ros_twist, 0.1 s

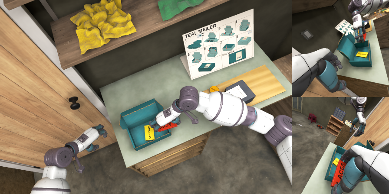R 674 96 120, 0 1 -100, 6 100 1, 100, tips 21 -2 153, 30 117 154, 5 119 155. L 695 443 177, 9 -9 -99, -67 73 -13, 45, tips 21 -25 153, 30 -91 154, 6 -91 154. Base. Camera 335 148 1200, 44 0 -90, -29 -95 -15

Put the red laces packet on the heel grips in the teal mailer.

right_twist: {linear: {x: 0.043, y: 0.220, z: -0.054}, angular: {x: 0.01, y: 0.00, z: 0.28}}
right_gripper: {position: 0.086}
right_thumb: {thumb_x: 0.000, thumb_y: 0.000, thumb_z: 0.000}
right_index: {index_x: 0.000, index_y: 0.000, index_z: 0.000}
right_middle: {middle_x: 0.000, middle_y: 0.000, middle_z: 0.000}
left_twist: {linear: {x: 0.000, y: 0.000, z: 0.000}, angular: {x: 0.00, y: 0.00, z: 0.00}}
left_gripper: {position: 0.045}
left_thumb: {thumb_x: 0.000, thumb_y: 0.000, thumb_z: 0.000}
left_index: {index_x: 0.000, index_y: 0.000, index_z: 0.000}
left_middle: {middle_x: 0.000, middle_y: 0.000, middle_z: 0.000}
cmd_vel: {linear: {x: 0.000, y: 0.000}, angular: {z: 0.00}}
